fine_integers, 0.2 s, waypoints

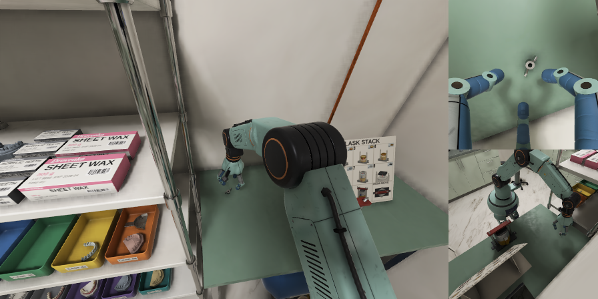R 581 76 78, 4 0 -100, 88 48 4, 60, tips 0 -38 147, 32 18 146, -33 19 146. Base. Camera 59 196 663, 79 -13 -60, -16 -99 0
58053,7601,7821,15818,26687,325,5950,0,-3818,14650,3228,1840,14615,-3283,1898,14625,0,0,0

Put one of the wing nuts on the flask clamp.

58714,8902,5620,15773,27151,-45,6021,0,-3803,14647,3271,1872,14585,-3314,1878,14612,-2,-6,-1
